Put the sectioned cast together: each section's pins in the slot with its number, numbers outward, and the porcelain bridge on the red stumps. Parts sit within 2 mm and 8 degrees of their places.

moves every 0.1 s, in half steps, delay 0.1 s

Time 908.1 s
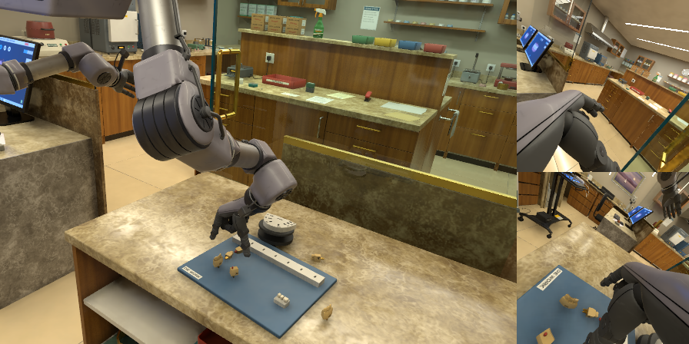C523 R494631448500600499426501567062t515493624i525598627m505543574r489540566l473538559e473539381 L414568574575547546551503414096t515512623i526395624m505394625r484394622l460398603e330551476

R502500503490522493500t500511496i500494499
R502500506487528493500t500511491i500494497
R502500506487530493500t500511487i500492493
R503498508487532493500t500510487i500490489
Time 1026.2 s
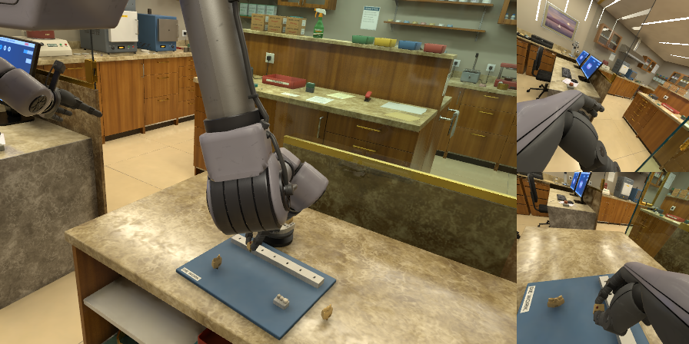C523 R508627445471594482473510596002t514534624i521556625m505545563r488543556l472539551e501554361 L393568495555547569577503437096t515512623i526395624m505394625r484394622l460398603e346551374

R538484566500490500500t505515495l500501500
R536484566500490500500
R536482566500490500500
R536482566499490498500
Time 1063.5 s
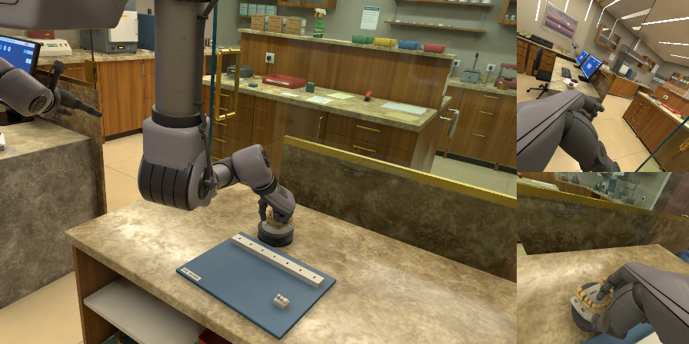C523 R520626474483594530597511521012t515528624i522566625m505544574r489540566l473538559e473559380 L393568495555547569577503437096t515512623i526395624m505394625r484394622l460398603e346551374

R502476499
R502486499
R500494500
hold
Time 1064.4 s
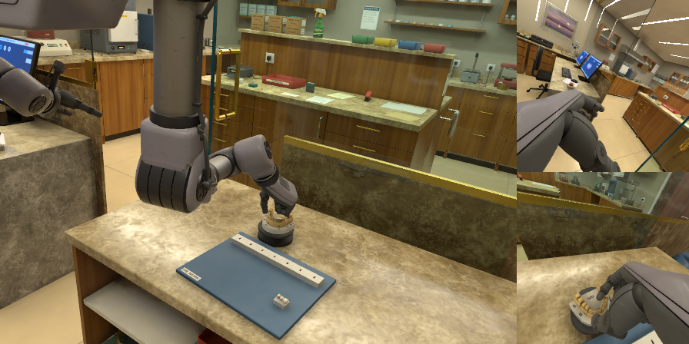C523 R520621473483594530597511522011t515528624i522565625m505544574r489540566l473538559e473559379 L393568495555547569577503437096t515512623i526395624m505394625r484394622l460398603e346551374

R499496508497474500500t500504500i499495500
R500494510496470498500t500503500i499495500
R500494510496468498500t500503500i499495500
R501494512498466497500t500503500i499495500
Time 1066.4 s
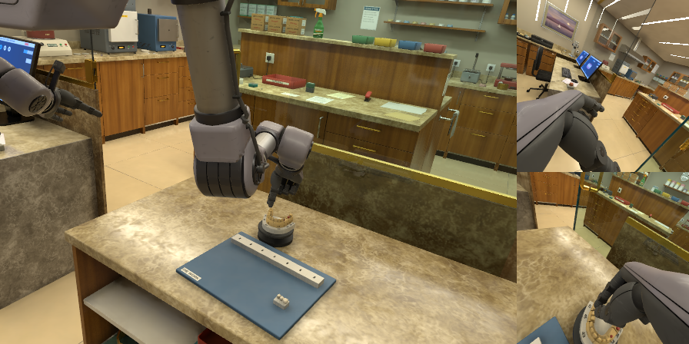C523 R520618482478597494520510597000t514540624i521550625m505544568r489541561l473539555e493557388 L393568495555547569577503437096t515512623i526395624m505394625r484394622l460398603e346551374

R499498508500464497500
R499500506499464498500i500496499
R500498507499464498500
R500498507500464500500
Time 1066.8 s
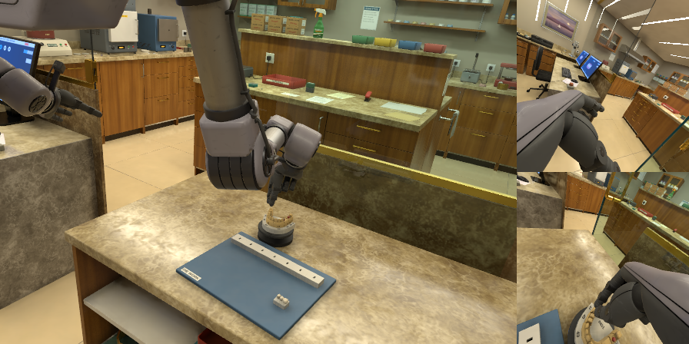C523 R520618483483598489495511599000t514541624i521551625m505544568r489541561l473539555e497555393 L393568495555547569577503437096t515512623i526395624m505394625r484394622l460398603e346551374

R498498507502466499500
R499500506502464499500
R499500506502464499500t501503498
R502498506502464499500
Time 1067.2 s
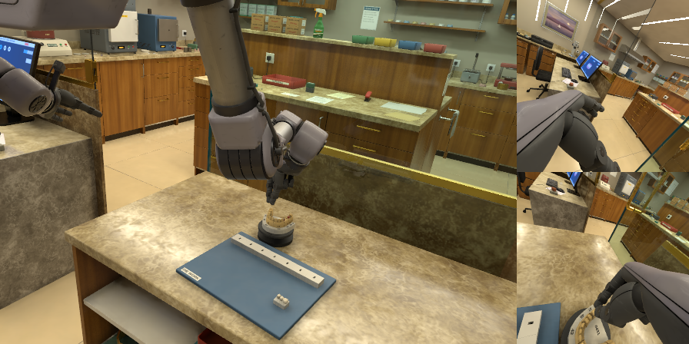C523 R520618484487598485470510595000t514541624i521550626m505544568r489541561l473539555e500553398 L393568495555547569577503437096t515512623i526395624m505394625r484394622l460398603e346551374

R501498504500464500500
R501498504500464500500i500497499
R499496506502464499500
R498496504502466499500
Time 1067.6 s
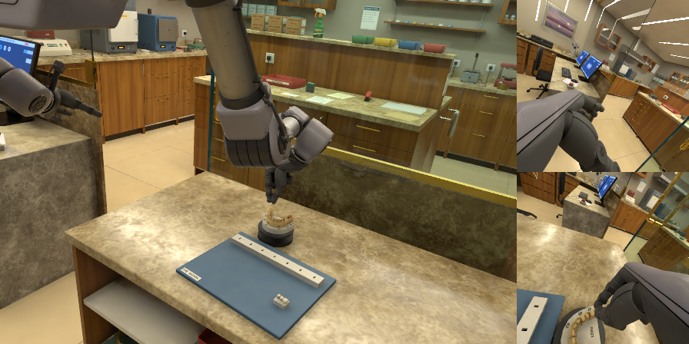C523 R520618485492598483447510584000t514540624i521550625m505544568r489541561l473539555e503550405 L393568495555547569577503437096t515512623i526395624m505394625r484394622l460398603e346551374

R500498503502470499500
R500498503501478502500
R498498501501484502500
R500500500
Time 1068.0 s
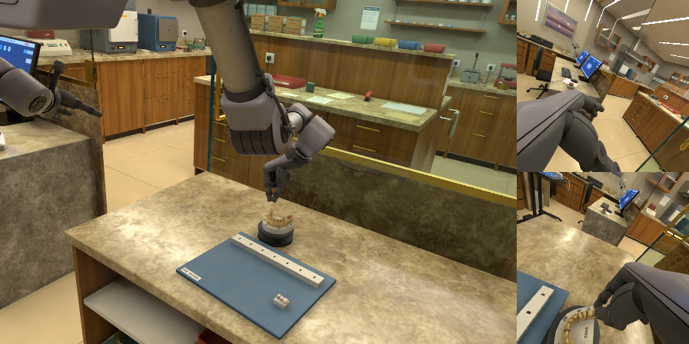C523 R520617486495599483430509571000t514540624i521550626m505544568r489541561l473539555e504547411 L393568495555547569577503437096t515512623i526395624m505394625r484394622l460398603e346551374

hold
hold
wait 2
R500506500
R500512500
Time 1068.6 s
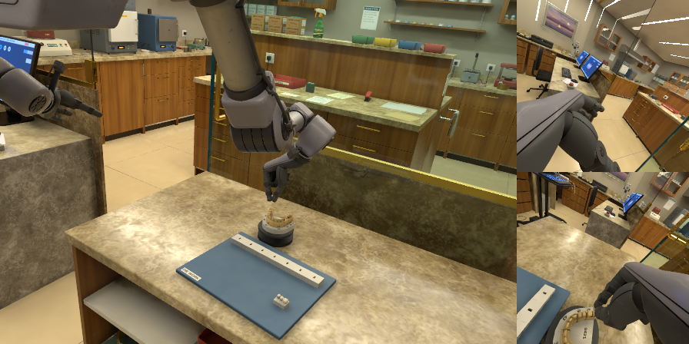C523 R520617486496599484428508569000t514540624i521550626m505544568r489541561l473539555e504546412 L393568495555547569577503437096t515512623i526395624m505394625r484394622l460398603e346551374

R500520500499500498500t500503499
R502522499
R500522497
R499518498500502500500
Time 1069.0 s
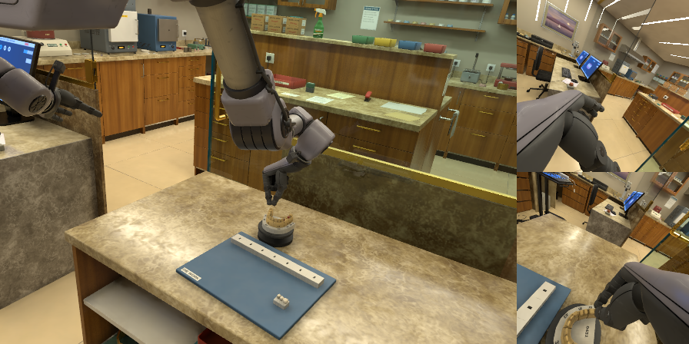C523 R520621486496598483428509568000t514540624i521550625m505544568r489541561l473539555e504545414 L393568495555547569577503437096t515512623i526395624m505394625r484394622l460398603e346551374

R500514500
R499510498
R500510497
R499512496
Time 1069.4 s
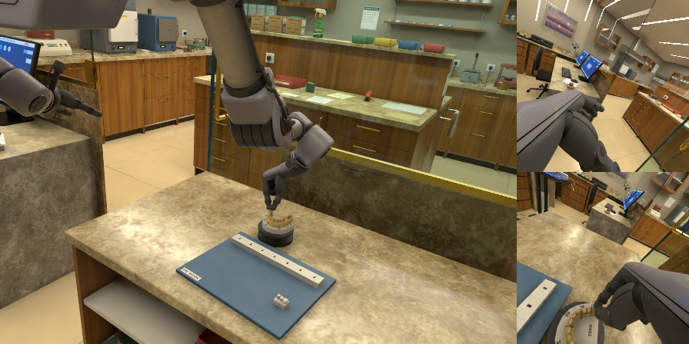C523 R520623486496598483428509569000t514540624i521550625m505544568r489541561l473539555e504545415 L393567495555547569577503437096t515512623i526395624m505394625r484394622l460398603e346551374

R501510494t502507498i500494497
R501510494
R500506497t502508498m500500501
R502500499
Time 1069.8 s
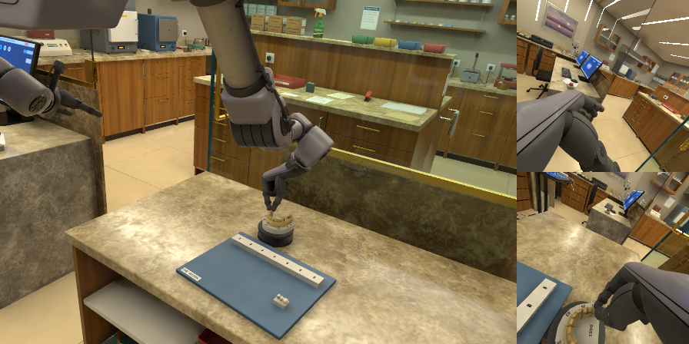C523 R520624485496598483428509569000t514539624i521548625m505544568r489541561l473539555e504545415 L393568495555547569577503437096t515512623i526395624m505394625r484394622l460398603e346551374

R500498500t502508498
R501496502t502509498i499493498
R501496502t502509498i499491497m500500499
Rt502510497i499490496m500500498l500500499
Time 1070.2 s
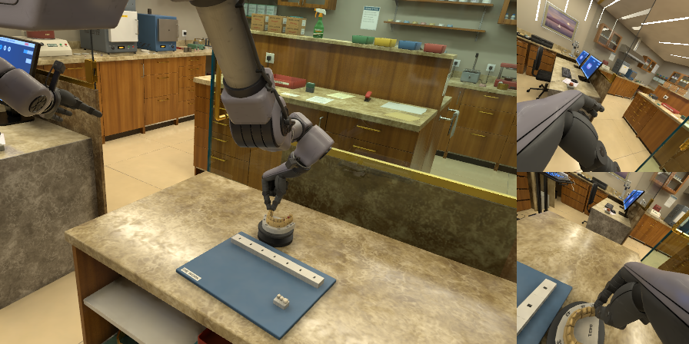C523 R520624485496598483428509569000t514541624i521549625m505544569r489541561l473539555e504545415 L393568495555547569577503437096t515512623i526395624m505394625r484394622l460398603e346551374

Rt502511496i499488495r500501499
Rt503511497i499490496
Rt503513496i499488495m500500499r500501499
R500496500t503508497i499493497m500500501r500499501l500500501
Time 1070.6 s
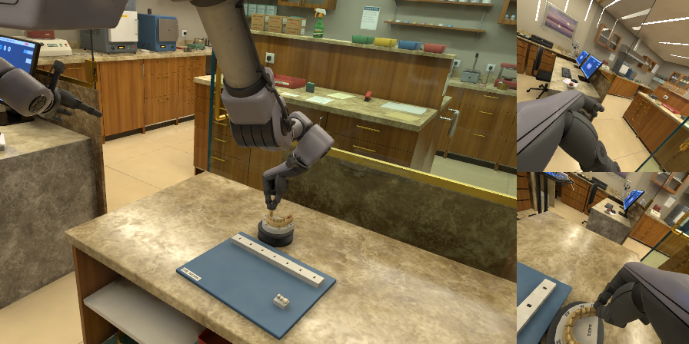C523 R520623486496598483428509569000t513542624i521549625m505544567r488542560l473539554e504545415 L393567495555547569577503437096t515512623i526395624m505394625r484394622l460398603e346551374

R500492500t503498499i501506501m500500505r500499504l500499503
R500484500t502491500i501514502m500500506r500499505l500499505
R500478500t502492500i501513501m500500506r500499505
R500474500
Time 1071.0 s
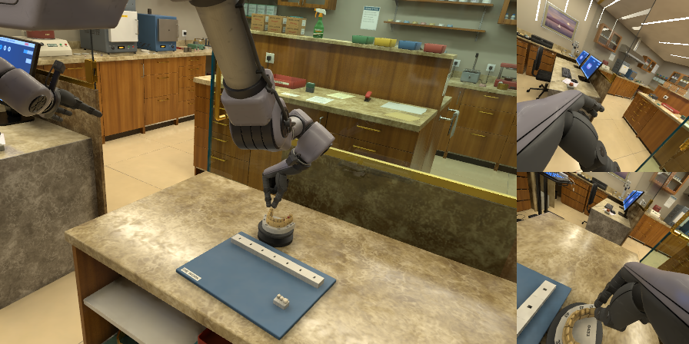C523 R520621486496598483428509569000t515537624i521555627m505544572r489541564l473538558e504545414 L393568495555547569577503437096t515512623i526395624m505394625r484394622l460398603e346551374

R500476500l500500501
R500480500
R498488501
R498494501
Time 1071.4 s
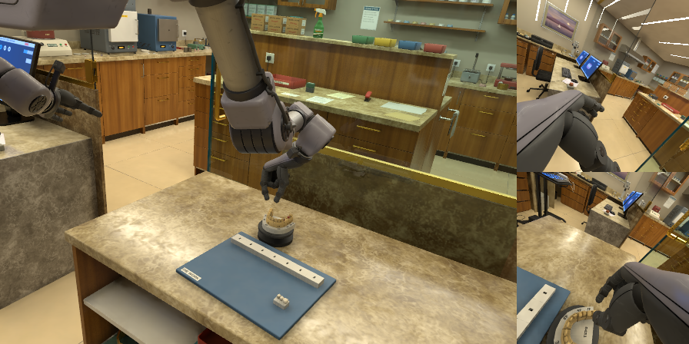C523 R520616486496598483428509569005t515533624i522561626m505544574r489540566l473538559e504546412 L393568495555547569577503437096t515512623i526395624m505394625r484394622l460398603e346551374

hold
hold
R504500499500502500500t500501500i500498500
R508500497500504500500t500504500i499494500
R514502495500510500500
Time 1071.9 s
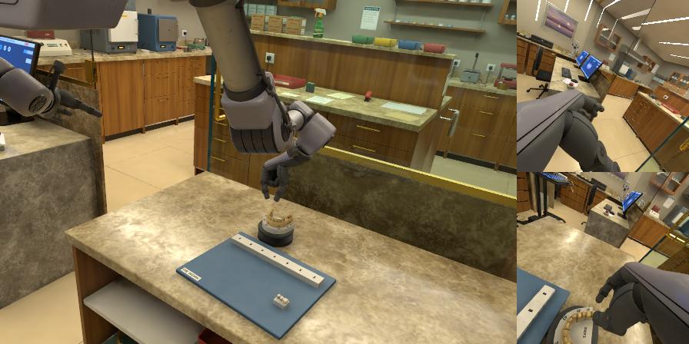C523 R521616486496598483429509570004t515533624i522560626m505544574r489540566l473538559e504546411 L393568495555547569577503437096t515512623i526395624m505394625r484394622l460398603e346551374

R518502494500514500500t500504500i499494499
R523504490500518500500t500504500i499494499
R525502491500520500500i499495500
R525502491500520500500t500504500
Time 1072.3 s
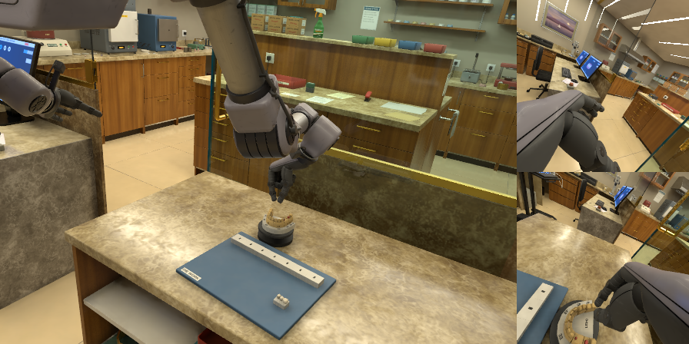C523 R524616484494598483437509577000t515538624i521552625m505544574r489540566l473538559e506547408 L393568495555547569577503437096t515512623i526395624m505394625r484394622l460398603e346551374

R527502492500520500500t500504500
R527502489500520500500t500504500
R527502489500520500500t501503499i500495498
R523504490500520500500t501508497i499489496m500500498r500500498l500500498
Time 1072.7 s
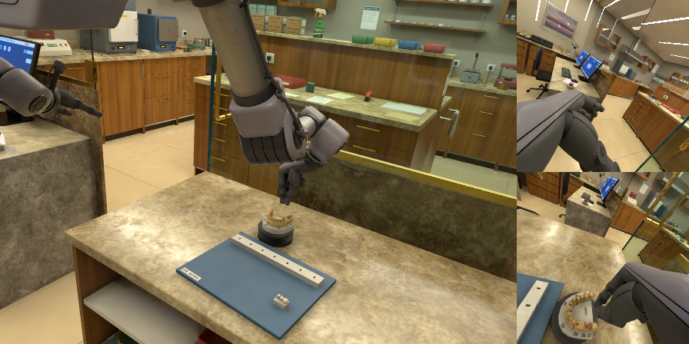C523 R530617482492598484448509585000t515540625i521551626m505544574r489540566l473538559e509548404 L393568495555547569577503437096t515512623i526395624m505394625r484394622l460398603e346551374

R521502494500516500500t501504498i500494498m500500497r500500497
R516500495500512500500m500500497r500500497l500500497
R509500495500508500500t501504499m500500497r500500497
R505502496m500500497r500501498l500501498
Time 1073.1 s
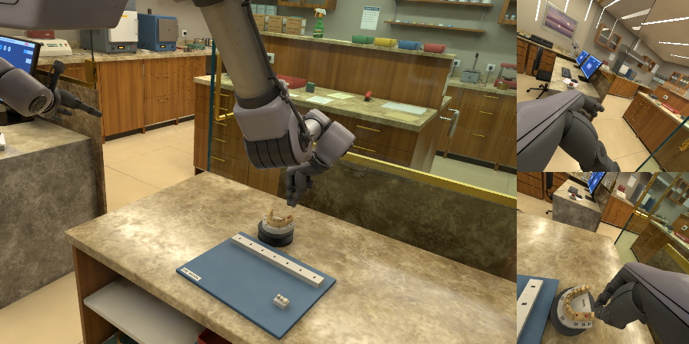C523 R534617481490598485458509590000t514540624i521549625m505544571r489540563l473538557e511548400 L393568495555547569577503437096t515512623i526395624m505394625r484394622l460398603e346551374

Rm500500497r500501498
Rl500501499
Rt501504499i500497499
hold
Rm500500501
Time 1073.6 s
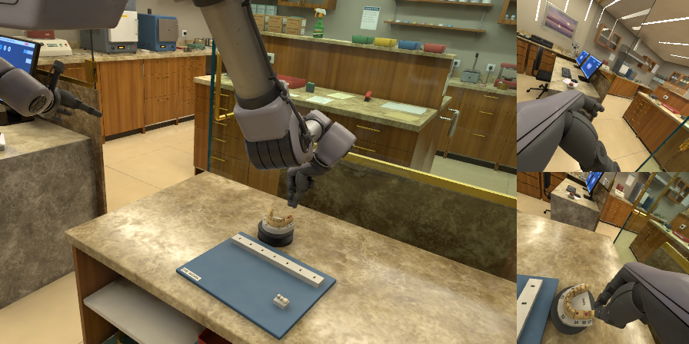C523 R534617480490598485459509591000t514540624i521549625m505544569r489541561l473539555e511548400 L393568495555547569577503437096t515512623i526395624m505394625r484394622l460398603e346551374

Rr500500501
hold
hold
Rt501503499
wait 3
R500506500r500500499
R498512501m500500499
R498518501503500500500
R498522501
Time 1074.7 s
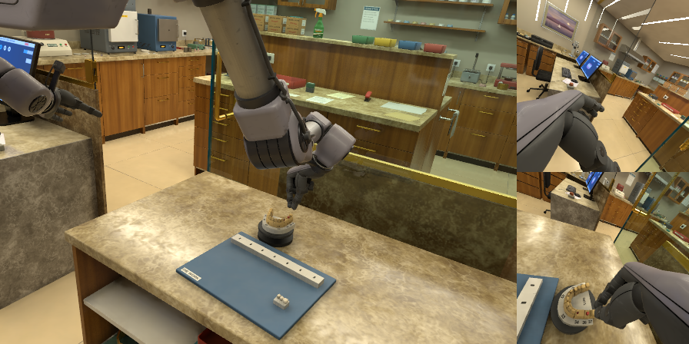C523 R534619481490598485459509591000t514540624i521549625m505544569r489541561l473539555e511548400 L393568495555547569577503437096t515512623i526395624m505394625r484394622l460398603e346551374

R499522498
R500518500t501504498
R499514498
R499510498
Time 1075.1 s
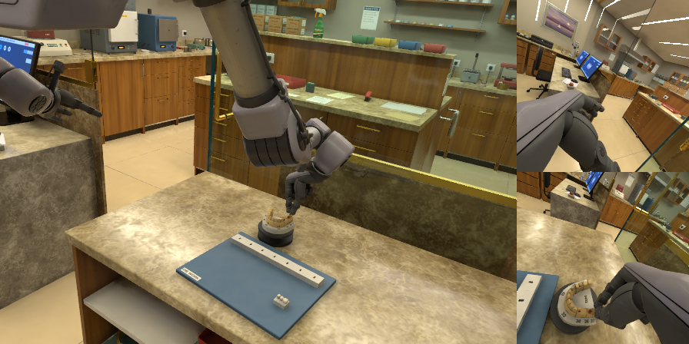C523 R534623481490599486459508591000t514540624i521549625m505544568r489541561l473539555e510548402 L393568495555547569577503437096t515512623i526395624m505394625r484394622l460398603e346551374

R499510496
R499510496t501509497i499492496
R499512496t502515495i499486494m500500498r500501498l500500498
R499510496t503517494i499484493m500500497r500501497
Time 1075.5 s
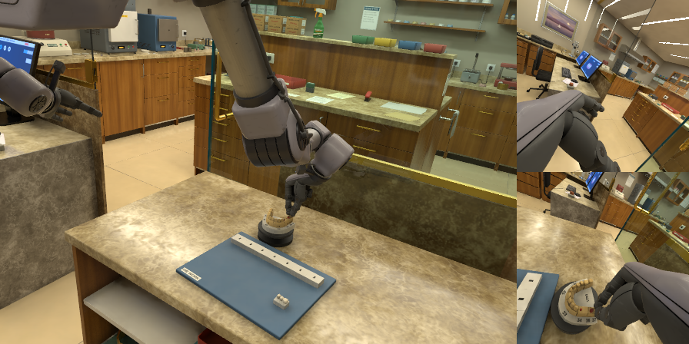C523 R534624480490599487459508591000t514540624i521548625m505544568r488541561l473539555e510548402 L393568495555547569577503437096t515512623i526395624m505394625r484394622l460398603e346551374

R500504497t503517494
R500500497m500500497r500501498l500501498
R500498500t503513496i499490495m500501498
R501496502t503511497i499491496m500501499
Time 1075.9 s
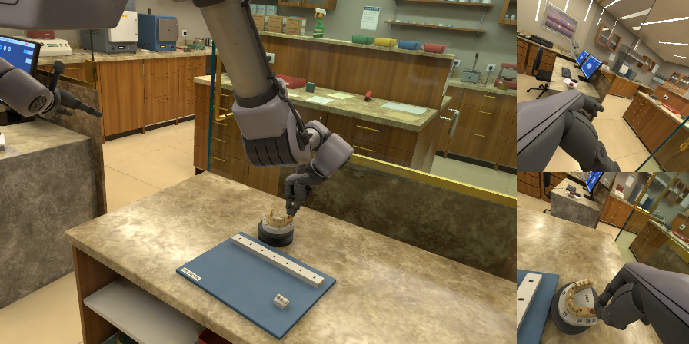C523 R534624480490599486459508591000t512541623i520547624m505544564r488542557l472539552e510548402 L393568495555547569577503437096t515512623i526395624m505394625r484394622l460398603e346551374

R501496502t504511497m500500501
Rt504514495i499487494m500500501
Rt504512496i499488495m500500499r500500499
Rt504514495i499486494l500500499
R500498500
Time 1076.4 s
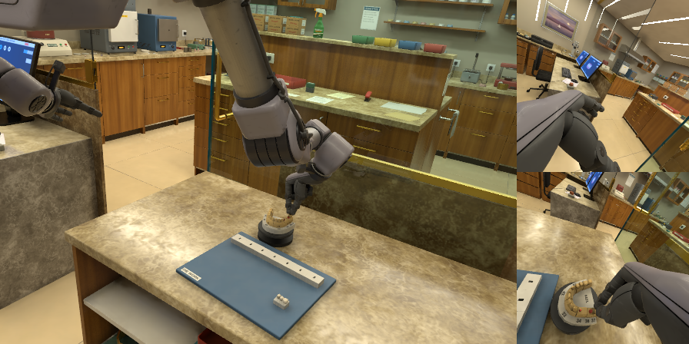C523 R534623481490599486459508591000t513542624i521548625m505544564r488543557l472540552e510548402 L393568495555547569577503437096t515512623i526395624m505394625r484394622l460398603e346551374

R500496500t504508497i500492497m500500502r500499502l500500501
R500492500t503498500i500504500m500499507r500498506l500499504
R500484500t503491500i501513501m500499508r500499507
R500478500t502492501i501515502m500500506r500499506l501498506
